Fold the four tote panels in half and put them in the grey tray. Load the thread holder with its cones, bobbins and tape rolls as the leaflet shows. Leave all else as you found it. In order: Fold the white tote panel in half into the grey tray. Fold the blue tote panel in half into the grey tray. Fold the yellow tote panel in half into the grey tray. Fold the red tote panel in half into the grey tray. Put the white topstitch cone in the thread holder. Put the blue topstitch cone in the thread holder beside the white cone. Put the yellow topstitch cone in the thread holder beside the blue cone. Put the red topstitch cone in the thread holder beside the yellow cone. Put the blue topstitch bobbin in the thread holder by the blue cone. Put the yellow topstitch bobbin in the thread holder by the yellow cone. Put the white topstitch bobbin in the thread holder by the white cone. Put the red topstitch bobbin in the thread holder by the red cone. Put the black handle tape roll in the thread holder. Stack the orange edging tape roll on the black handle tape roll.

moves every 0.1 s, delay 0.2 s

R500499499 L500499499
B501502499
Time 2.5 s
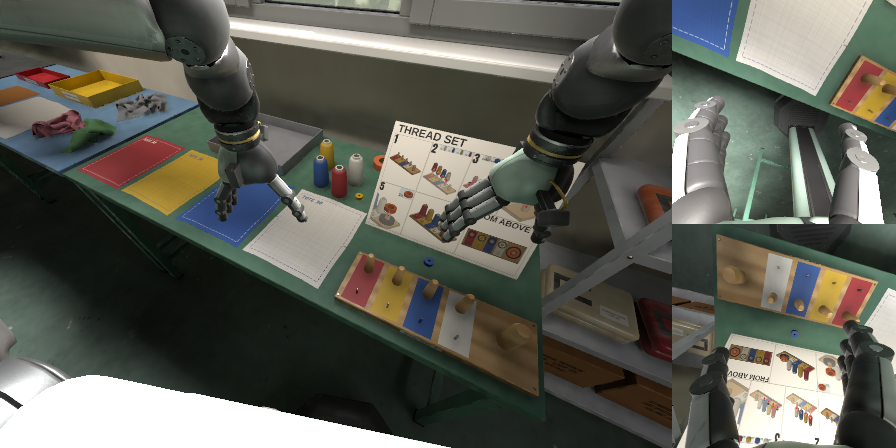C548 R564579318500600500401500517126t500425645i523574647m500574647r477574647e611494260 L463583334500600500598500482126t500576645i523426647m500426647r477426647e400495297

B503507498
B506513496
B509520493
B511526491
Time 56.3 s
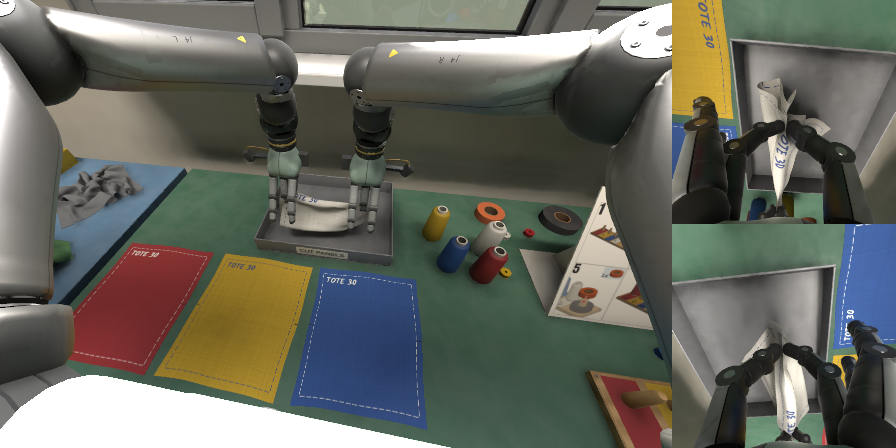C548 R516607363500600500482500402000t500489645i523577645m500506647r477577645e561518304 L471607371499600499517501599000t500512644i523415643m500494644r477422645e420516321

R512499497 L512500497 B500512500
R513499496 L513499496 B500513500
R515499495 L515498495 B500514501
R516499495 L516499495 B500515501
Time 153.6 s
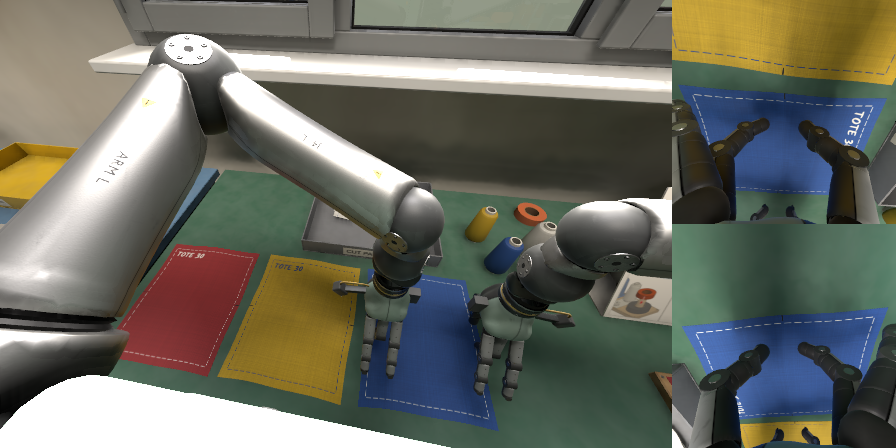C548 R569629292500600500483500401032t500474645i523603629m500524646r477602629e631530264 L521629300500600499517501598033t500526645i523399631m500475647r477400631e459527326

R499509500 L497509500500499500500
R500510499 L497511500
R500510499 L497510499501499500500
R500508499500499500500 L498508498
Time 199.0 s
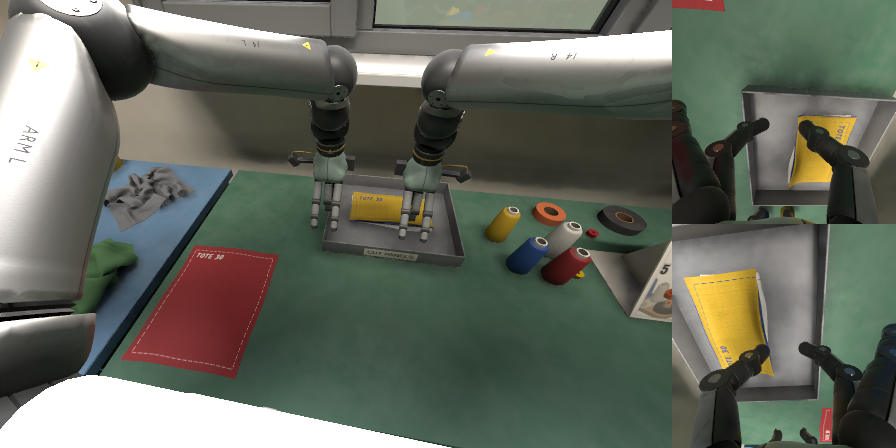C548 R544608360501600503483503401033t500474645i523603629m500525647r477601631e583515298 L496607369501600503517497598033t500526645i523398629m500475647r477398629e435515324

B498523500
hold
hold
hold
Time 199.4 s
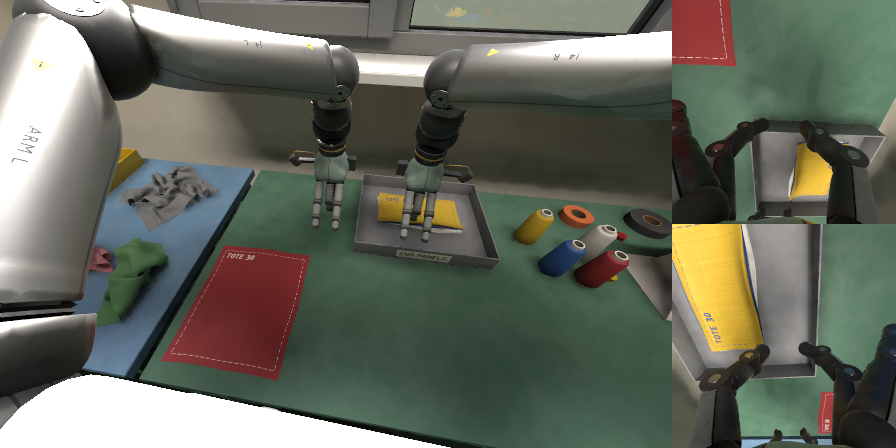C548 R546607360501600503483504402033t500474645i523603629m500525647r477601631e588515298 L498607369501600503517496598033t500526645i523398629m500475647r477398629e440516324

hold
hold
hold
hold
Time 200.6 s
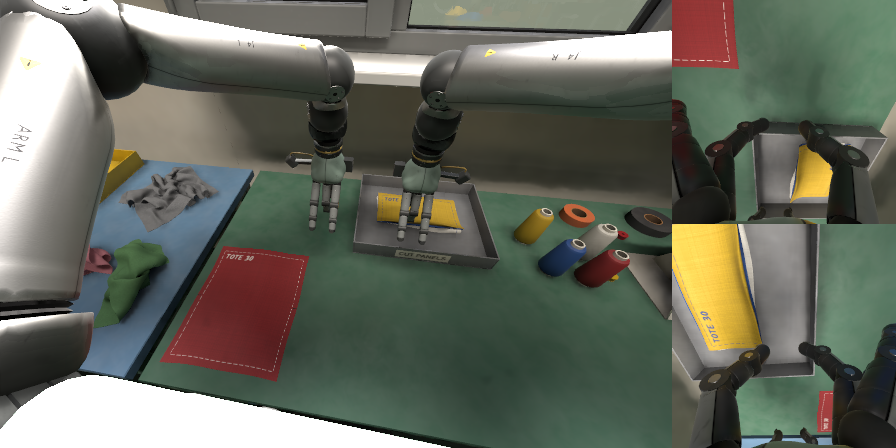C548 R541608358500600503483503402033t500474645i523603629m500525647r477601631e585515298 L493607367500600503517496598033t500526645i523398629m500475647r477398629e431515323

R468501480 L468501480
R467502479499499500500 L467501479499499500500
R468502479 L468501479
R468502479 L468501479
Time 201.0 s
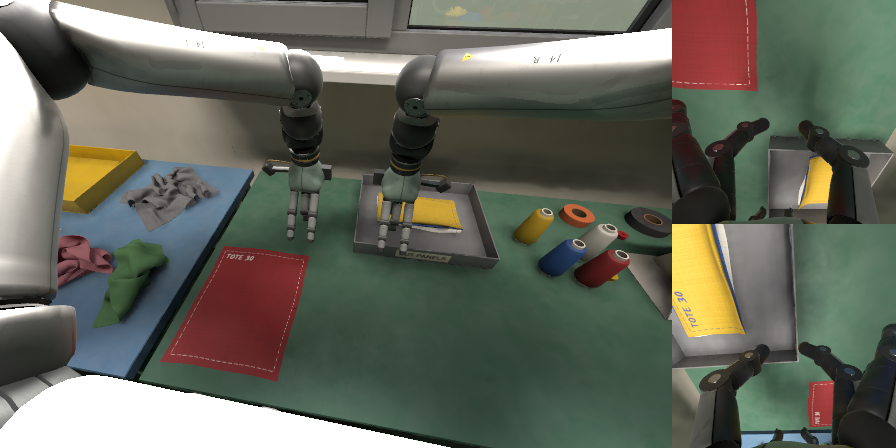C548 R528608350501600503483503401033t500474645i523603629m500525647r477601631e580515300 L480608359501600503517497599033t500526645i523398629m500475647r477398629e416515319

R469502480499500501500 L469502479499500501500e473500488
R470502480 L469502479
R469503480 L469503479499500500500
R469503479499500500500e478501504 L470503479498500500500
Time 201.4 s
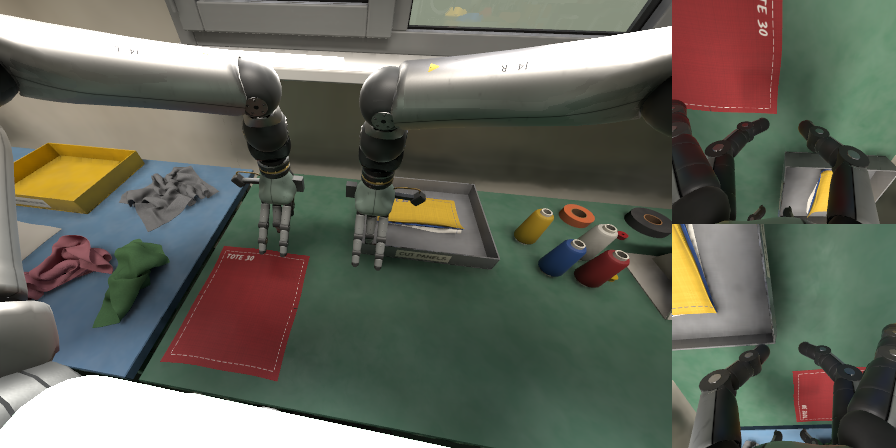C548 R514609342500600501484501401033t500474645i523603629m500525647r477601631e573516302 L466609350500600502516498599033t500526645i523398629m500475647r477398629e402515313

R470504479 L470503479
R471505480 L471504479
R472506480 L471505479
R472508480500499501500 L472508479500499501500
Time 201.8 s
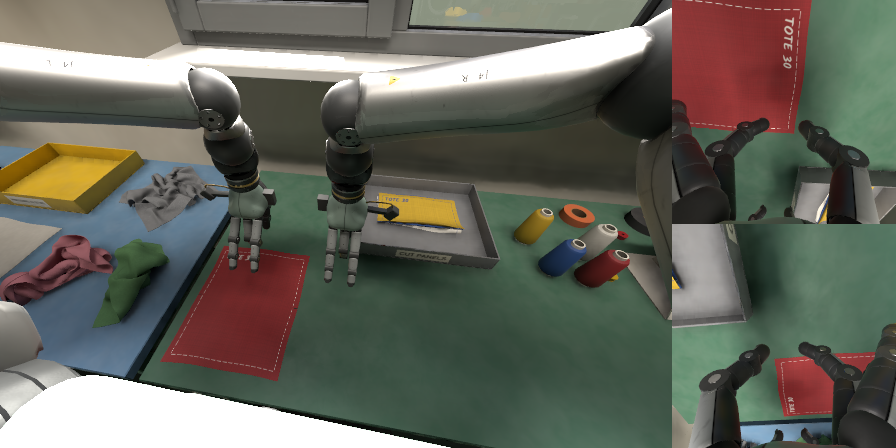C548 R500611333501600500483501401033t500474645i523603629m500525647r477601631e564517304 L452611341501600500516500599033t500526645i523398629m500475647r477398629e389518306

R472510480 L472510479e475512481
R472513480 L472513479e474514479
R472515480 L472515479e476517479
R472517480 L472516479
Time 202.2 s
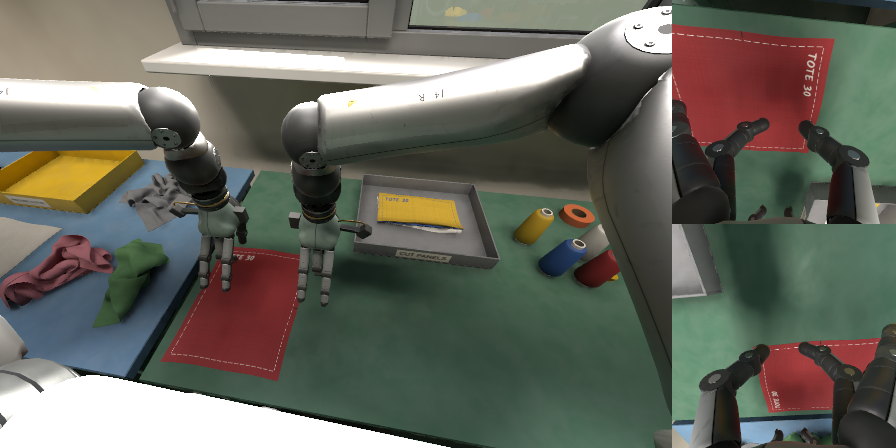C548 R487616325500600500484500401033t500474645i523603629m500525647r477601631e554520306 L439615333500600500515500599033t500526645i523398629m500475647r477398629e376525297

R473518480 L473517479
R476517482 L476516481
R480515484 L479515483
R485512488500499500500 L485512487
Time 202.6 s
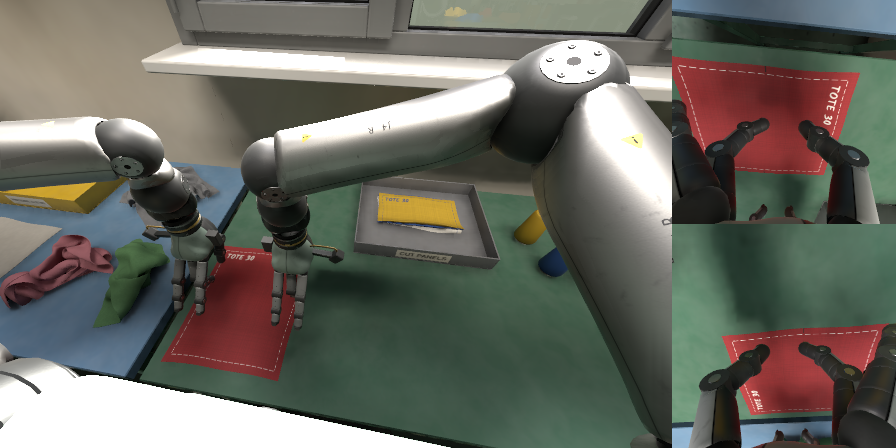C548 R475624317500600500484500401033t500474645i523603629m500525647r477601631e543526307 L426623324500600500515500599033t500526645i523398629m500475647r477398629e366535286

R489508491 L490508491
R495504495 L495504494
hold
hold
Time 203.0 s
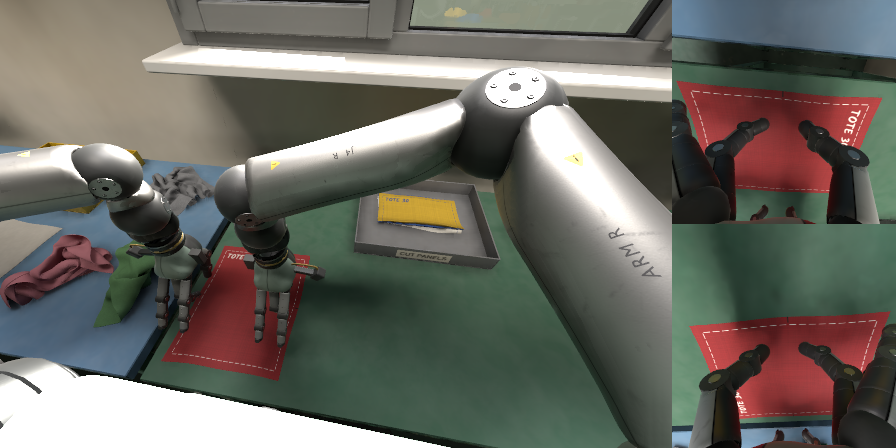C548 R468629312500600500485500401033t500474645i523603629m500525647r477601631e537529307 L420628320500600500515500599033t500526645i523398629m500475647r477398629e362541280

hold
hold
R500502498 L500501499
R501505498500501500500 L500504499
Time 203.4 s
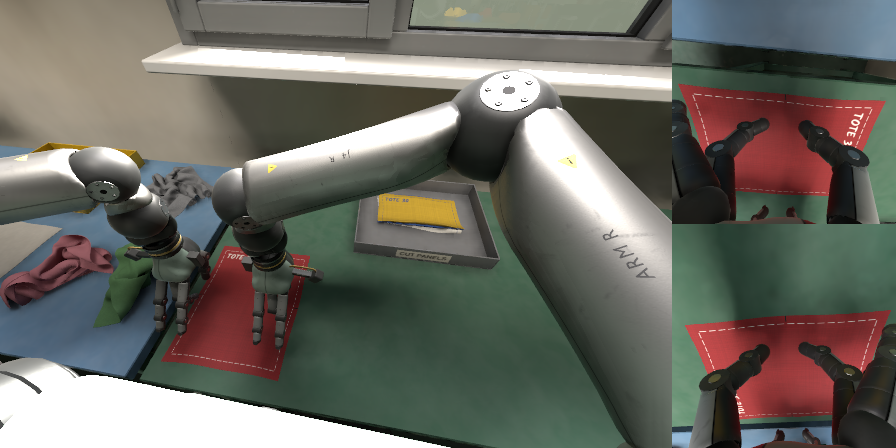C548 R468629312500600500485500401033t500474645i523603629m500525647r477601631e537529306 L420629319500600500515500599033t500526645i523398629m500475647r477398629e362541280

R501507498 L500507499499500500500
R501509498 L499509499
R501511497 L499510499
R501511497499501500500 L499510498
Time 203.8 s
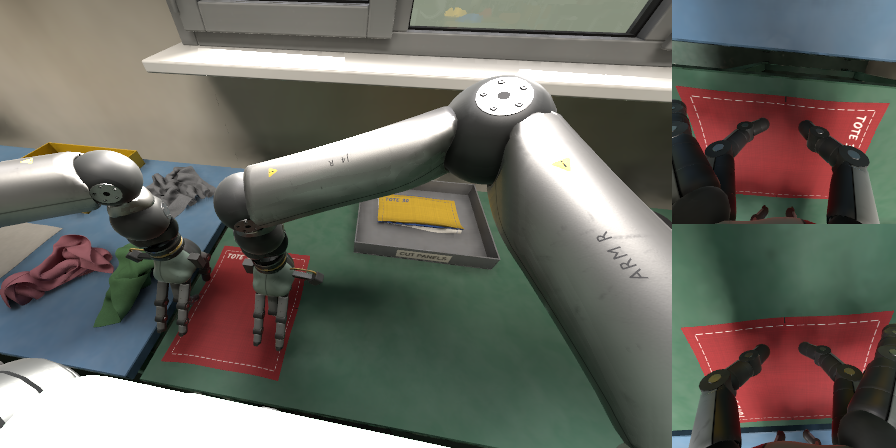C548 R469631312500600500484500401033t500474645i523603629m500525647r477601631e537531307 L419631319500600499515501599033t500526645i523398629m500475647r477398629e363541281

R501508498 L500507498
R501505498 L500505499
R501502498
L501500499
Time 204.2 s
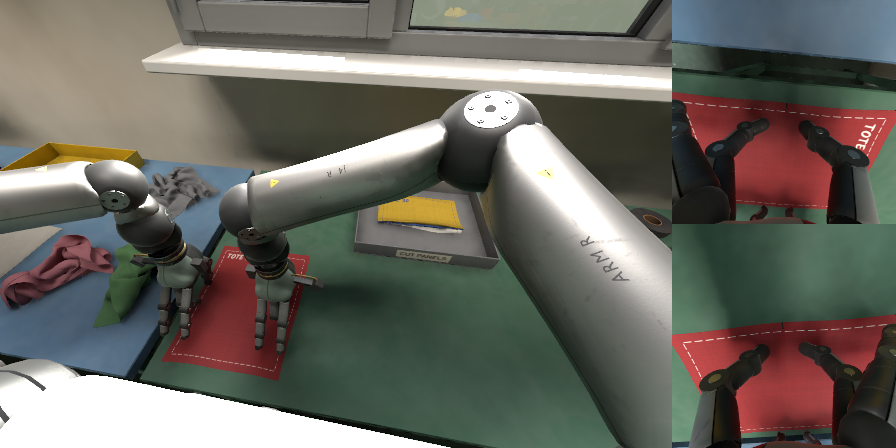C548 R469636311500600499483499401033t500474645i523603629m500525647r477601631e537534307 L419635319500600499515501599033t500526645i523398629m500475647r477398629e363542281

hold
hold
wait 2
L501498499500501499500
L502498500
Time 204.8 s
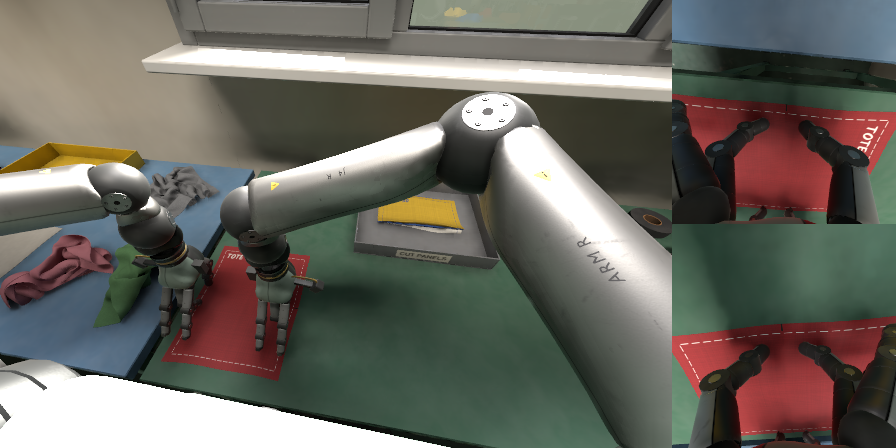C548 R469636311500600499483499401033t500474645i523603629m500525647r477601631e536534307 L419636319500600499515501599033t500526645i523398629m500475647r477398629e363542281

L501499500500500500500
hold
hold
hold
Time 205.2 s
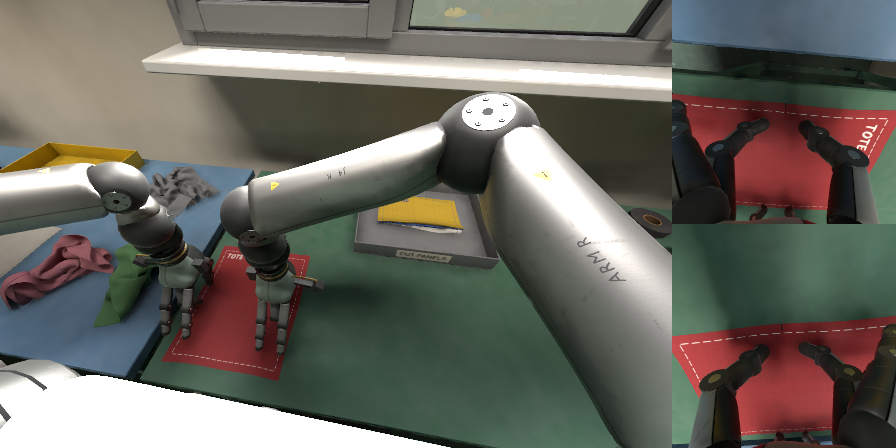C548 R469636311500600499483499401033t500474645i523603629m500525647r477601631e536534307 L419636320500600499516501599033t500526645i523398629m500475647r477398629e362543281

R501500499
R501501499 L501500499
R501502499 L501501499
R500502499 L501502499
R500502499 L501502498
R501502499 L501502498
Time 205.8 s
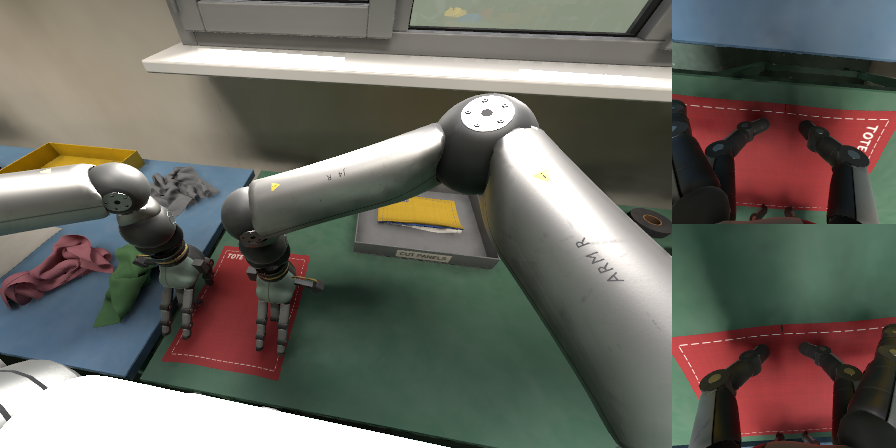C548 R469637311500600499483499401033t500474645i523603629m500525647r477601631e536535308 L419636320500600499516501599033t500526645i523398629m500475647r477398629e363543281

R501502499 L501501499
R501501499 L501501499
R501502499 L500502499
L500502499
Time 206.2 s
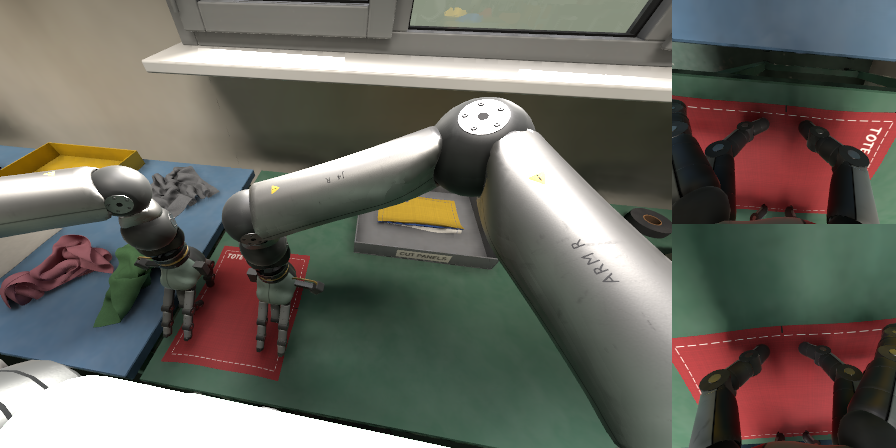C548 R469638311500600499483499401033t500474645i523603629m500525646r477601631e536535308 L419638320500600499516501599033t500526645i523398629m500475647r477398629e363543281

L500502499
hold
Rm500500501
Lt500500501
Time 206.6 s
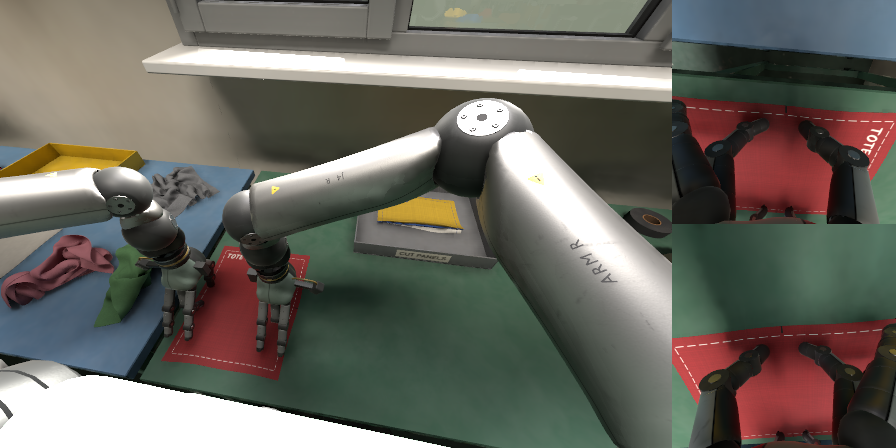C548 R468638311500600499483499401033t500474645i523603629m500524647r477601631e536536308 L419638320501600499516500599033t500526645i523398629m500475646r477398629e362543282

Rt500499501
Lm500501501
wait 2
L500502499
Lm500501500
L500501499
R501502499501500500500 L500501499501500500500
hold
Lt500501500
hold
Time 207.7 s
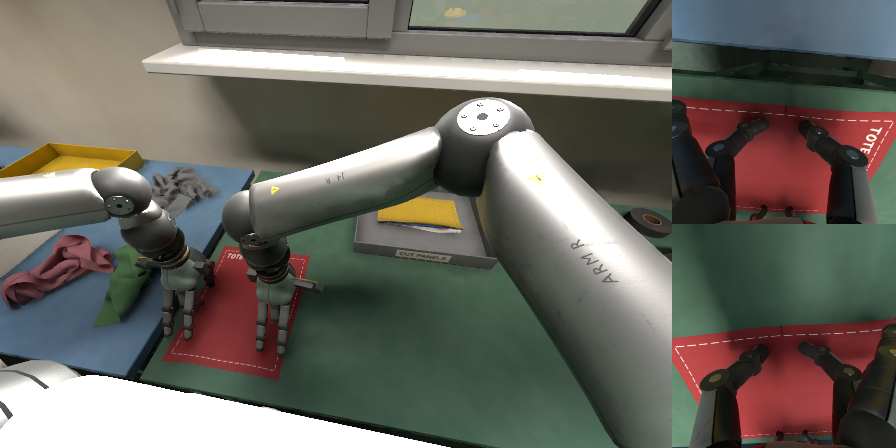C548 R468638311500600500483500401033t500474645i523603629m500524647r477601631e536535308 L419638320501600500516500599033t500526645i523398629m500475647r477398629e362543281

hold
Rt500504500m500496500r500502498 Lt500496500m500504500
Rt500506500m500495500 Lt500495500m500505500
hold
Rt500506500m500499500 Lt500494500m500506500
R501502500t500506500 Lt500494500m500501500
Rt500506500 L500502500t500494500
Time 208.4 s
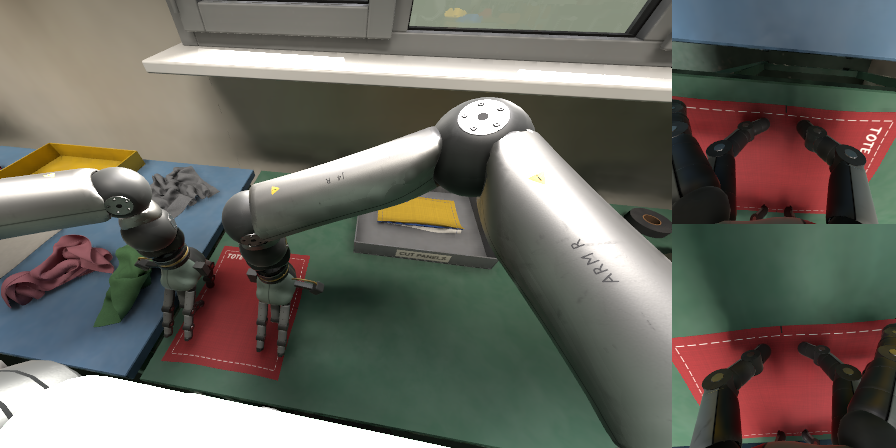C548 R468638311500600500483500401029t500477645i523603629m500524647r477600632e536535308 L419638320501600500516500599029t500523645i523398629m500476647r477398629e362543281

Rt500507499 Lt500494500
Rt500507499 Lt500494500
Rt500507499 L500501498t500493499m500501499
R501501498t500507499 Lt500493499
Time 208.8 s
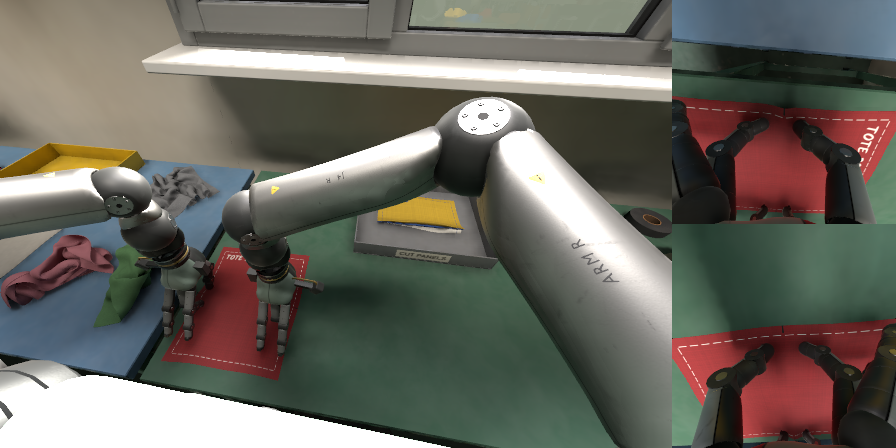C548 R468638312500600500483500401027t500480646i523603629m500525647r477600632e536535308 L419638320501600500516500599026t500519646i523398629m500474647r477398629e362543281

Rm500499500 Lt500493499m500501500
R501502499t500506500 L500502498t500494499
Rt500505500 Lt500494499
Rt500505500 Lt500494499
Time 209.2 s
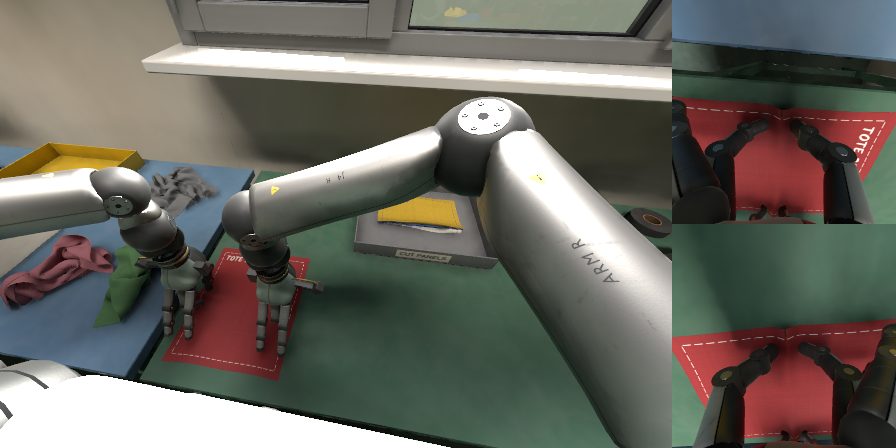C548 R468638311500600500483500401019t500487645i523603629m500524647r477600632e536535308 L419638320501600501516499599021t500514645i523398629m500475647r477398629e362543281

Rt500506500 Lt500495500
L500501498t500495500m500499500
Rt500507499 Lt500495500
Rt500507499 Lt500494500
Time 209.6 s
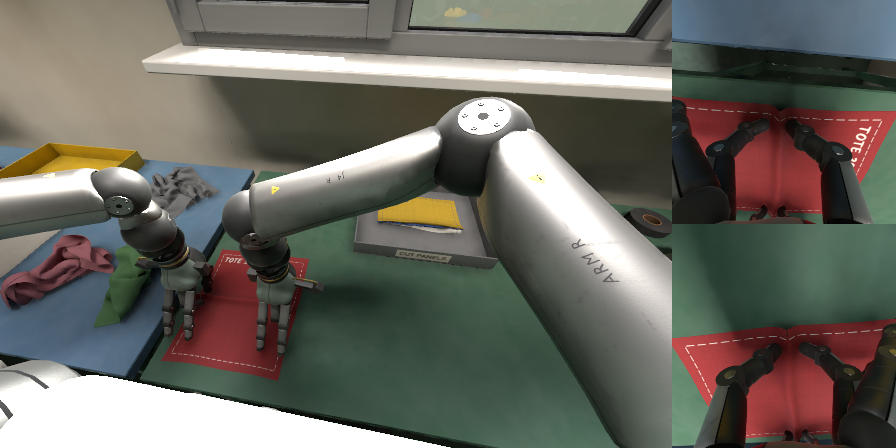C548 R468638312500600500483500401018t500490646i523603629m500525647r477600632e536535308 L419638320501600500516500599016t500509645i523398629m500476646r477398629e362543281

Rt500507499 L500502497
R500502496t500507497m500492498r500502498 Lt500498499m500502500
Rt500515492i500495504m500478492r500499500 Lt500490495i500503502m500515496r500503502
Rt500522487i500494505m500468485r500497503 Lt500482490i500506505m500527490r500506505
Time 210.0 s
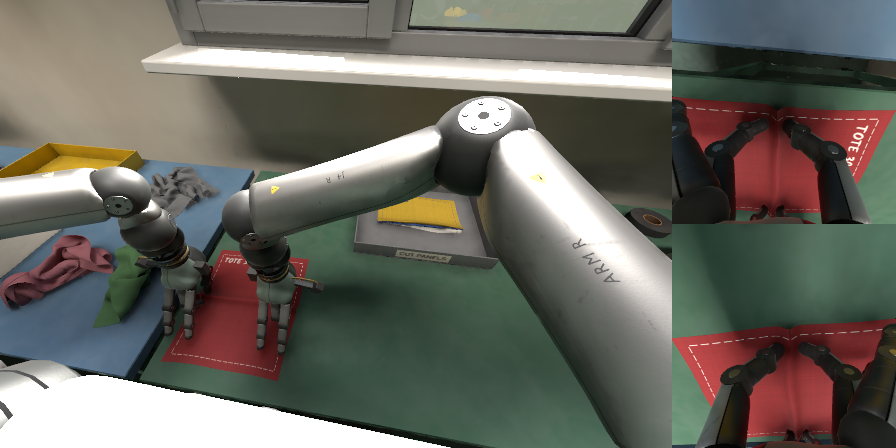C548 R468638312500600500483500401012t500493646i523603629m500523647r477600632e536535308 L419638320501600501516499599014t500507646i523398629m500475646r477398629e362543281

R501500498t500521487i500494505m500471485r500494504 Lt500477486i500506505m500533484r500506505
R501500499i500494505m500473487r500495504 Lt500480488i500506505m500527487r500506505
Ri500494505r500494504 Li500506505r500506505
R501501499i500493505r500493504 Li500507505r500507505
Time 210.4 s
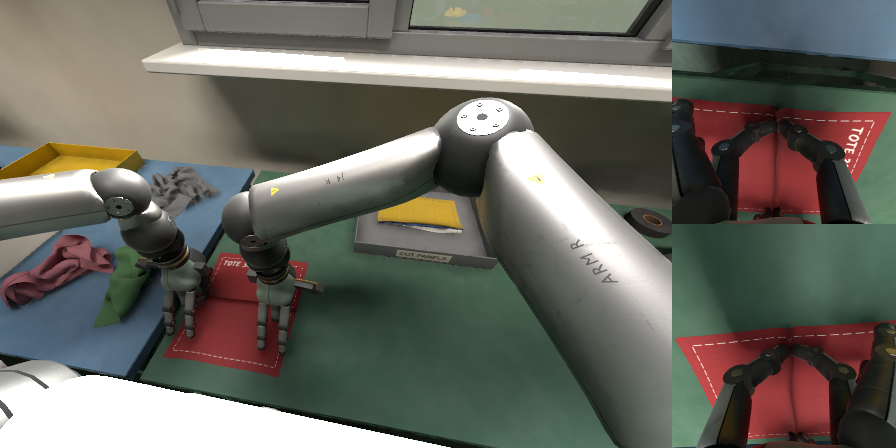C548 R469639311500600500483500401000t500498643i523596634m500515644r477594636e536536308 L419638320501600500516500599000t500502643i523404634m500485644r477404634e362544281

R501502499i500493504r500495503 L501501499i500507504r500507504
Rt500519489i500495504r500494503 Li500507504r500507504
Ri500494504r500493504 L500502499i500507504r500507504
Ri500493504 Li500507504r500507504
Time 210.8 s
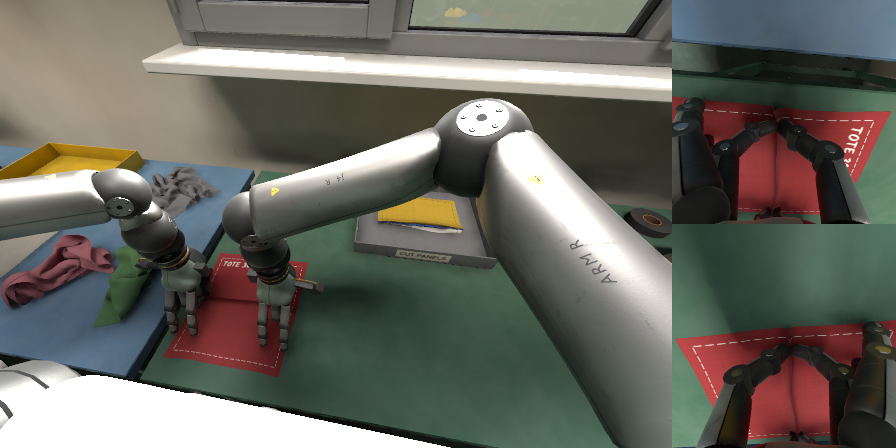C548 R468639311500600500483500401000t500499643i523588640m500515644r477587640e536536308 L419638320500600500516500599000t500501643i523412640m500485644r477412640e362543281

R501503499i500497502r500494503 L500501499i500507504r500507504
Ri500499500 Li500507503r500506503
R501502499i500499500
Ri500499500r500498501 L501502499r500503501
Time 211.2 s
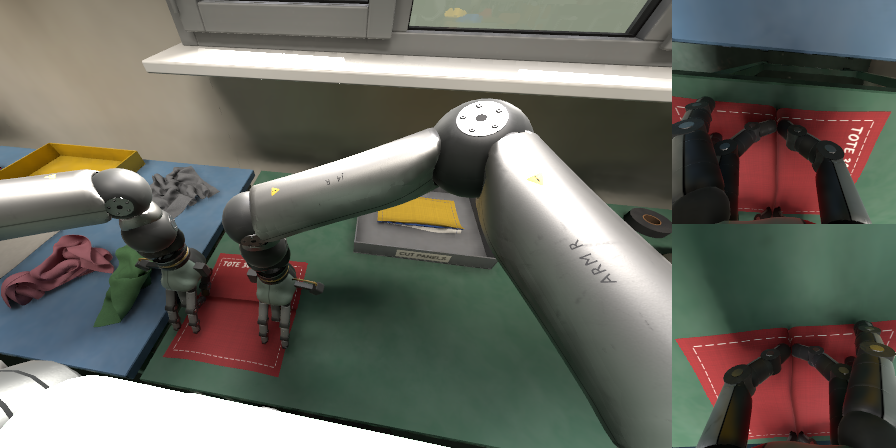C548 R468639311500600500483500401000t500499643i523584643m500515644r477580644e536536308 L419638320501600500516500599000t500501643i523420644m500485644r477419644e362544281

Ri500497501
Ri500497501 L500501499
Ri500496502
Ri500497501
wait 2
L501502499
hold
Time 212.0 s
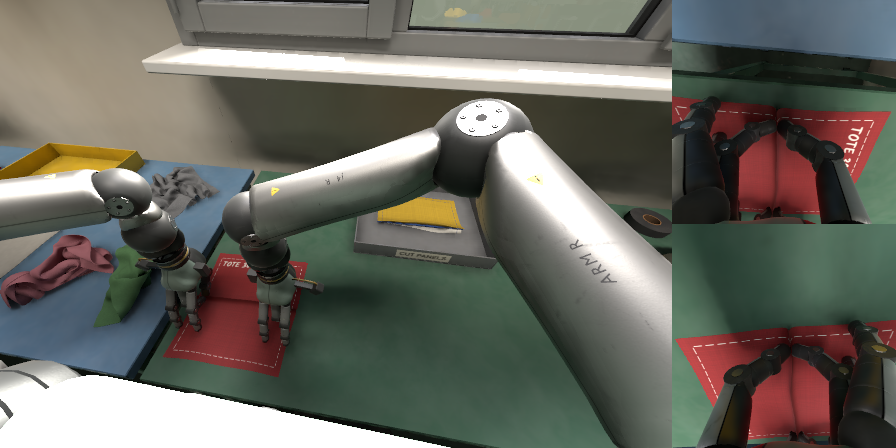C548 R468639311500600500483500401000t500499643i523578645m500515644r477578645e536536308 L419638320500600500516500599000t500501643i523423645m500485644r477423645e362544281

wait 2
R501496499 L500496499
R500490499 L500489499
R499481499t500519488 L501480499
R500474498m500472486 L502474499
R501470498 L503470499
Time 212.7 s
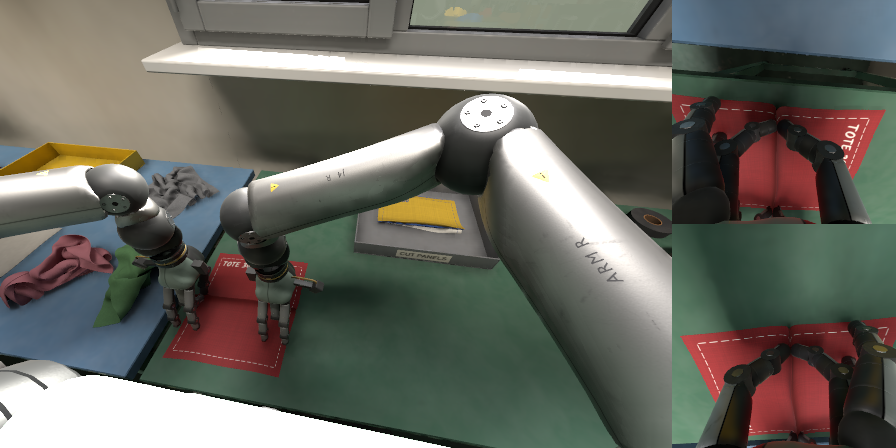C548 R468634311500600500483500401000t500499643i523578645m500515644r477578645e537533307 L419634319501600500516500599000t500501643i523423645m500485644r477423645e362543279

R501468500 L504468500e503483500
R503467502e504477494 L505467501499501501500e506472503
R507467503e505469490 L507466503e508469504
R510467503e509471491 L510467505e509472505
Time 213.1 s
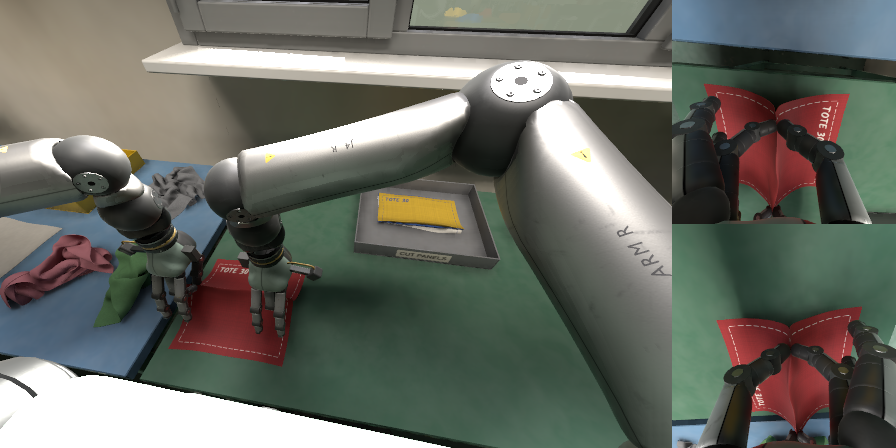C548 R469621312500600500483500401000t500499643i523578645m500515644r477578645e539524305 L420620320500600500517500599000t500501643i523423645m500485644r477423645e363536279

R513469504e512479493 L513469506e509475507
R516474506e514483495 L515474506e511477508
R518478506501500500500e514481493 L518478506501500500500e512479509
R521481506e516478491 L522481507e514479511
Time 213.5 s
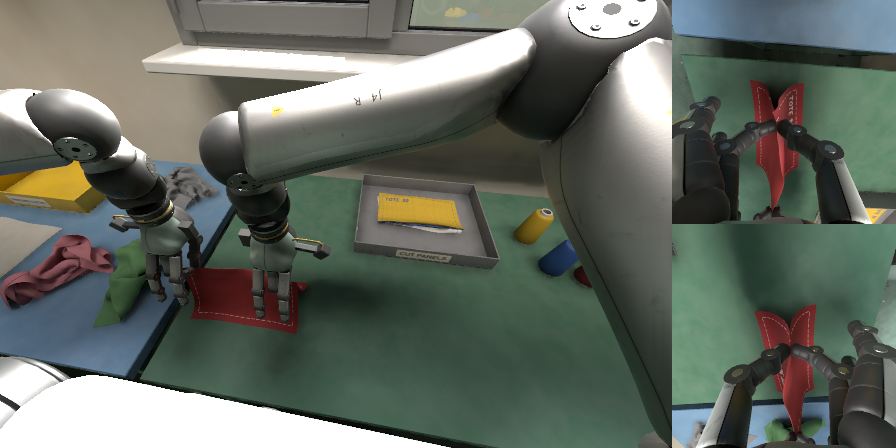C548 R474608314500600500483500401000t500499643i523578645m500515644r477578645e545513302 L425607322500600500517500599000t500501643i523423645m500485644r477423645e367525282

R525483506501500500500e520482492 L526483506502500499500e517479513
R530484506502500500500 L530484507e519479514
R533486506 L533486507502500499500e523478516
R534488507501500499500 L533488508
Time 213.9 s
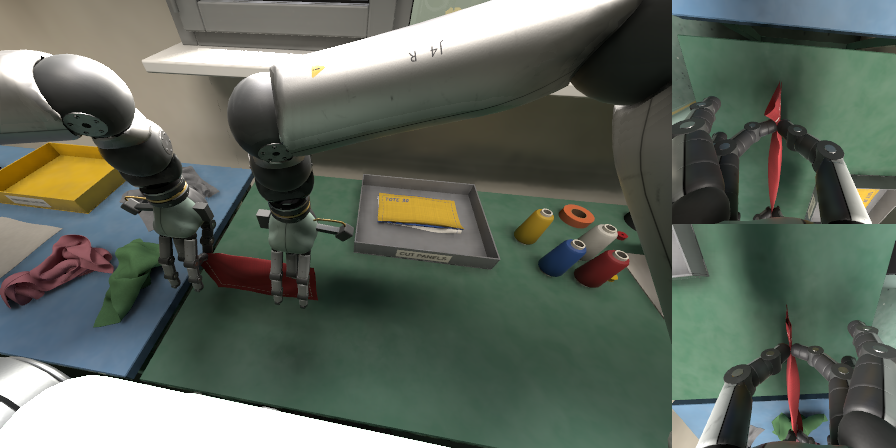C548 R485600317500600502483502401000t500499643i523578645m500515644r477578645e555505299 L436599326500600502517498599000t500501643i523423645m500485644r477423645e375515287

R533490507502500499500 L533489508502500499500
R531492507502500499500 L532492507502500499500t500481489m500528486
R531492506502500499500 L531493506503500499500
R532493506503500499500 L532493506503500499500
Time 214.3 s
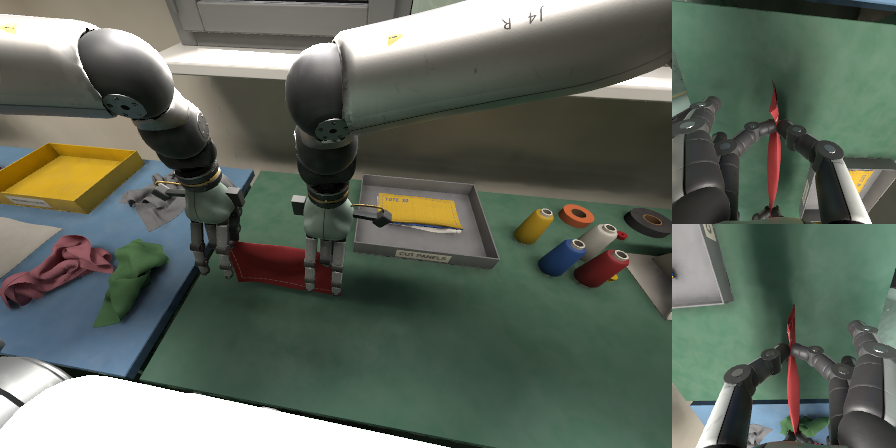C548 R498596321501600505484505401000t500499643i523578645m500515644r477578645e567502296 L450595329501600505517495599000t500500643i523423645m500485644r477423645e385507294

R533494505503500500500 L532494505503500499500
R534495505503500500500 L534494506503500499500e528488513
R534495505503500499500 L534495505503500499500t500481488m500529485e529488512
R533495504503500499500 L534495505504500499500e529490511
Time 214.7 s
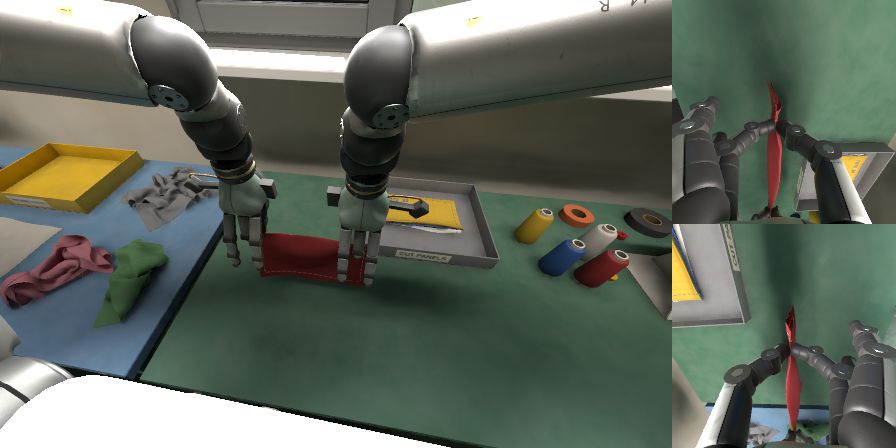C548 R513593324501600509484509402000t500499643i523578645m500515644r477578645e580501292 L464593333502600509516491598000t500499643i523423645m500484645r477423645e397501300

R534495505503500499500 L533495505504500499500m500530485
R534495505503500499500 L534495506503500499500
R534495505503500499500 L534496506503500500500
R534497506503501499500 L533496506503500500500
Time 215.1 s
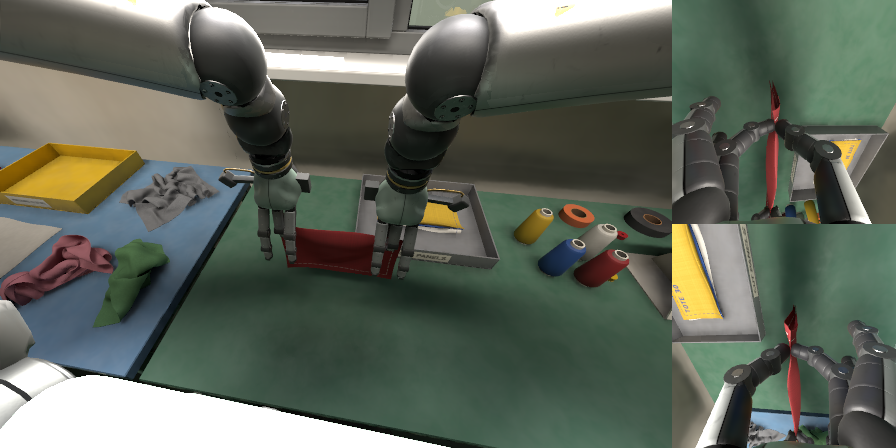C548 R528591327503599514484514402000t500499643i523578645m500515644r477578645e591501286 L479591335503599513516486598000t500499643i523423645m500484645r477423645e409497305

R533497506503501500500 L533496506503500499500
R531497507503500500500 L532497507504501499500
R530497508503500499500 L530497508504500499500e531496505
R529497509503500499500 L528498509503500499500
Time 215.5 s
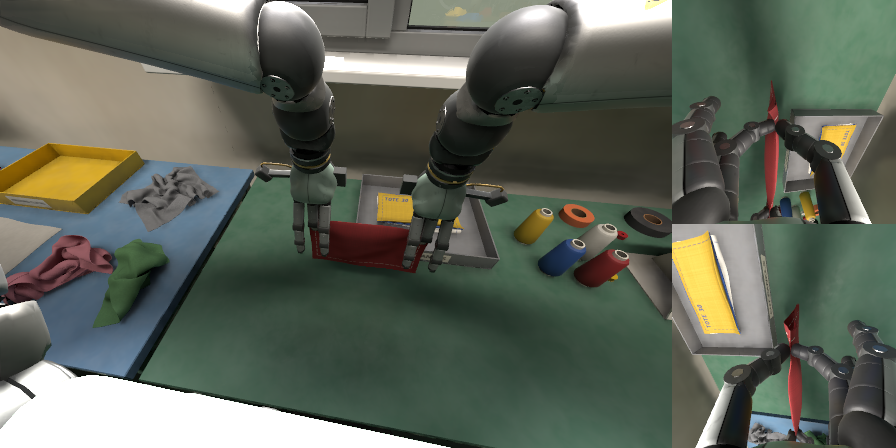C548 R542590330503598518483518403000t500499643i523578645m500515644r477578645e602502280 L494589339503598518516482597000t500499643i523423645m500484645r477423645e422496309

R528498510503500499500 L527498510503500499500
R526499512504500499500 L527499512504500499500
R525499513504500499500 L525499513504500500500
R525499514504500499500 L524499514504500499500
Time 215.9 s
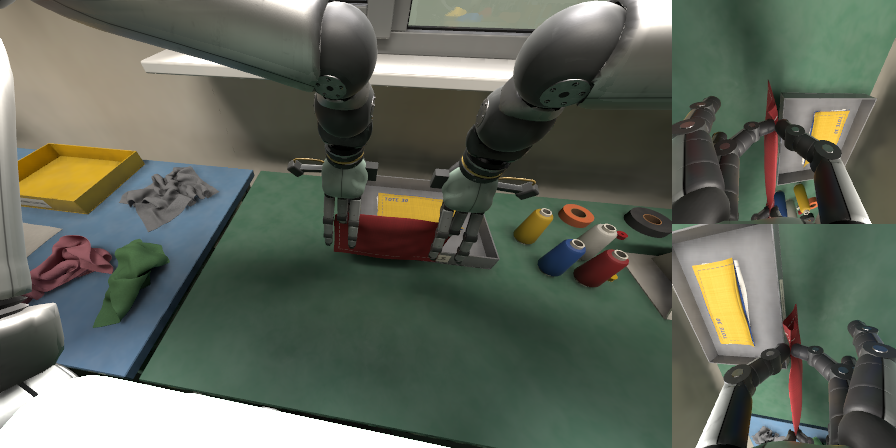C548 R555589335504597523484523404000t500499643i523578645m500515644r477578645e610505275 L506589344504597523516477596000t500499643i523423645m500484645r477423645e435495311

R525499516505500499500 L525500517505500499500
R525500518505500499500 L525500519505500499500
R525500520505500499500 L526500520505501499500
R524500523505500499500 L525500522506501499500
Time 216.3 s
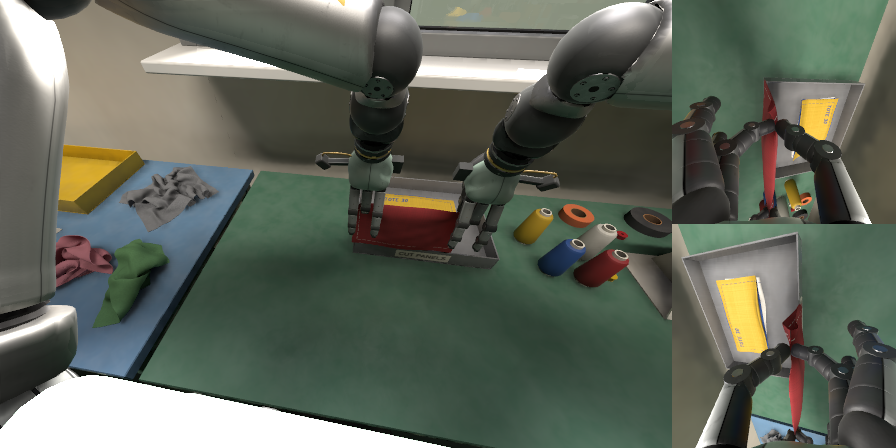C548 R566589343505596529484529406000t500499643i523578645m500515644r477578645e615508272 L518589351505596529515471594000t500499643i523423645m500484645r477423645e446497312

R524500524505500499500e505505498 L524499525506500499500
R522499525505500499500 L521500525505500499500
R519499526505500499500 L518500525505500498500
R516500527506500499500 L516500527505500498500
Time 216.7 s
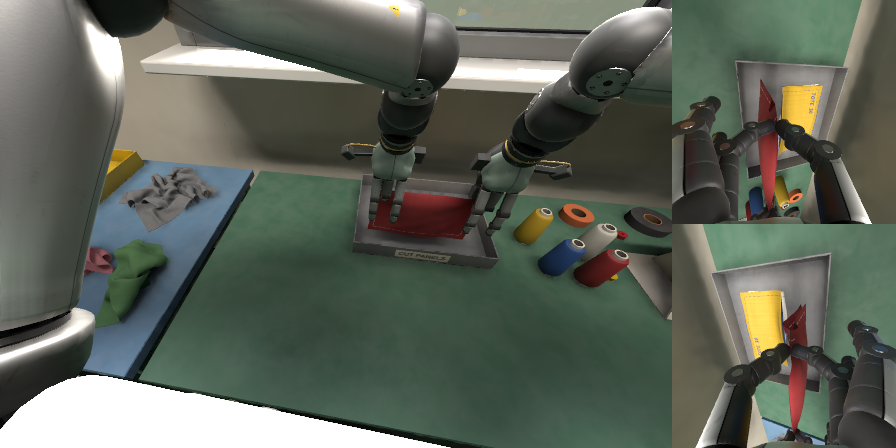C548 R577590354506593536485536408000t500499643i523578645m500515644r477578645e617511270 L529589362506593536516464592000t500499643i523423645m500484645r477423645e457500313

R512500527506500499500 L513500528505500499500
R509500528505500499500 L509500528506500499500
R506500528505500499500 L505501528506500499500
R503501528505500499500 L503502528505500499500
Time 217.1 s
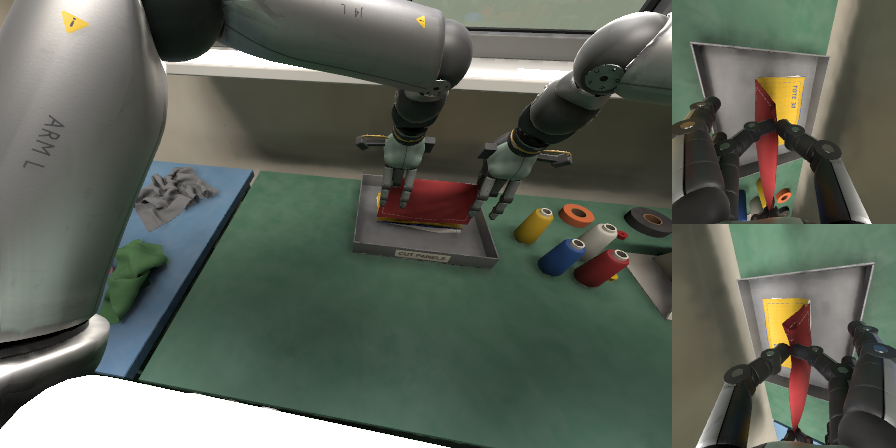C548 R584590366507590542485543411000t500499643i523578645m500515644r477578645e617513273 L535589375507590542515457589000t500499643i523423645m500484645r477423645e465505313

R503503528505501499500e489504515 L503503529505500499500
R504505530505500499500e488505516 L504505529505500499500
R505506530505500499500 L505506529505500499500
R504507530505500499500 L504508530505500499500e513525508
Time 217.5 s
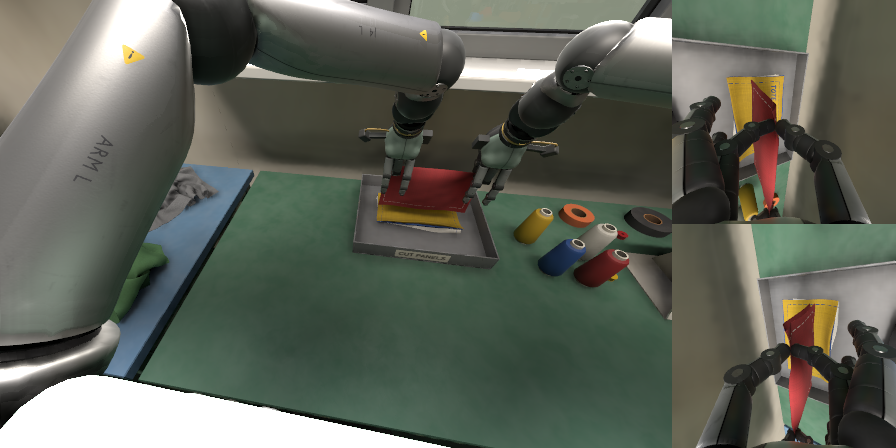C548 R586592380508587548485549414000t500499643i523578645m500515644r477578645e613515279 L538591388508587548514451586000t500499643i523423645m500484645r477423645e470510315

R504508530505500499500 L504508530505500499500e512531510
R503508528504500499500 L503508528504500499500e513531508
R503507525504500499500 L503507525504500499500
R502505518 L502505519
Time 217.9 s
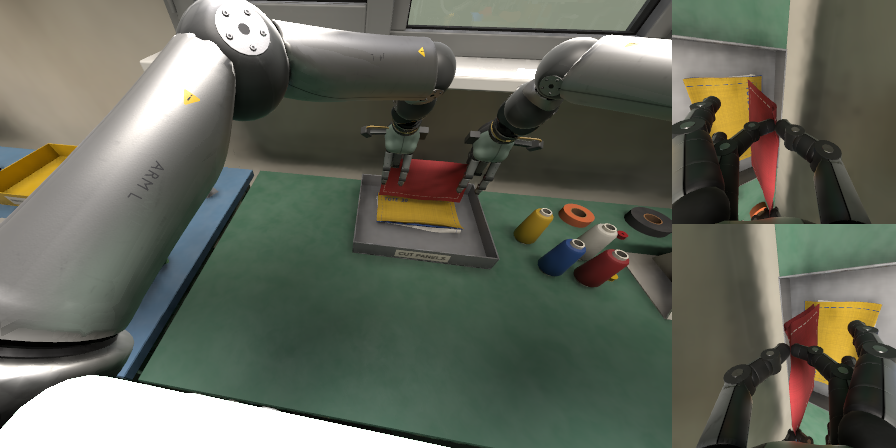C548 R588596393509584553486554417000t500498644i523578645m500515644r477578645e608519286 L540595402509584553514446583000t500499643i523423645m500483645r477423645e475521318

R501503512503500499500 L501503512503500499500
R500500506 L500501505
R499499501501500500500
hold
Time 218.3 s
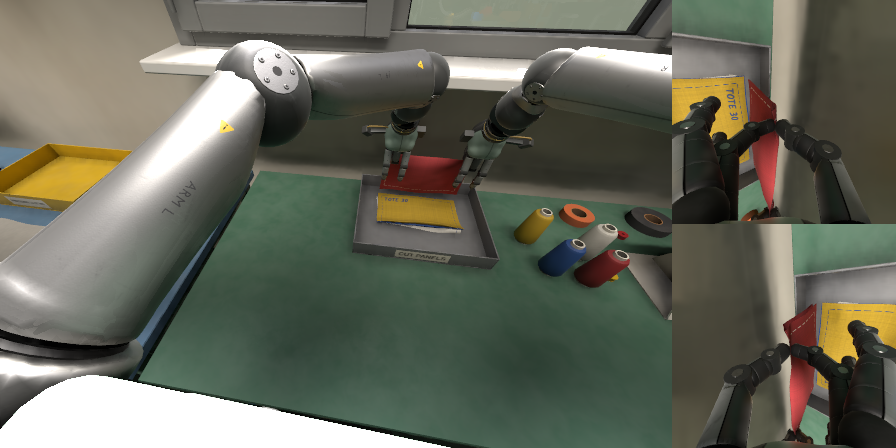C548 R589598400510582556486557419000t500498644i523578645m500515644r477578645e606522289 L541597408510582556513443581000t500499643i523423645m500483645r477423645e478527318

hold
hold
hold
hold
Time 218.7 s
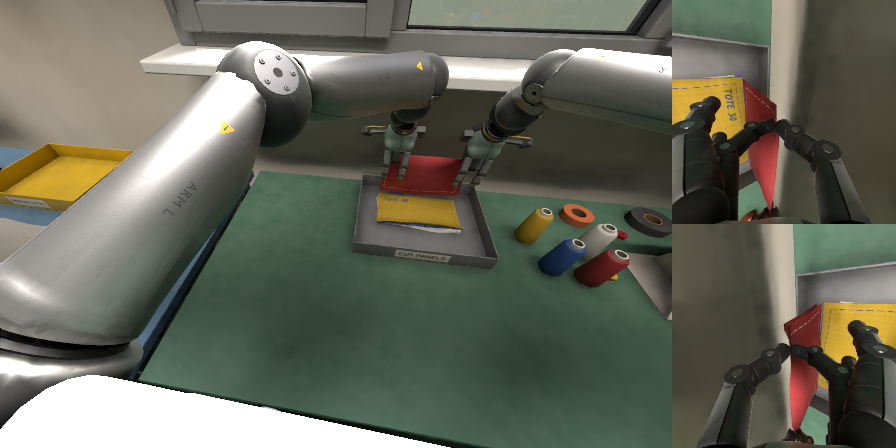C548 R589598400510582556486557419000t500498644i523578645m500515644r477578645e606522289 L541597409510582557513443581000t500499643i523423645m500483645r477423645e478527318

R498499499 L496499498
hold
L497499499
R498498498
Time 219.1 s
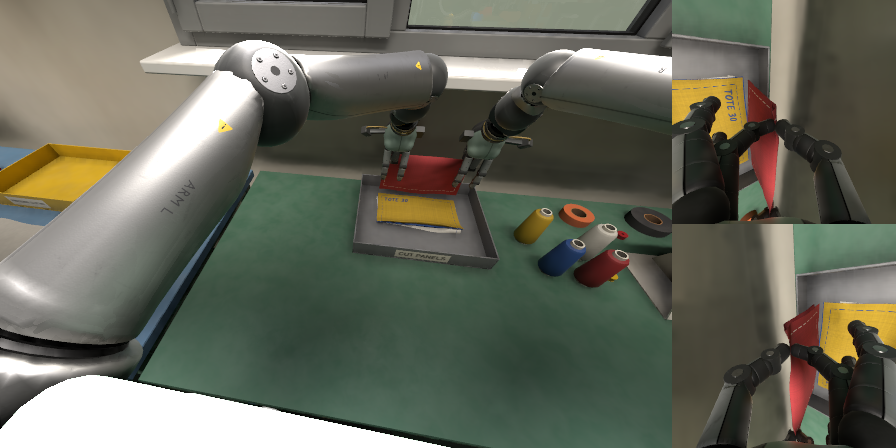C548 R589598400510582556486557419000t500498644i523578645m500515644r477578645e606522289 L541597409510582557513443581000t500499643i523423645m500483645r477423645e478526318

hold
hold
R499502500 L498502498
R498505500 L498506498500501501500
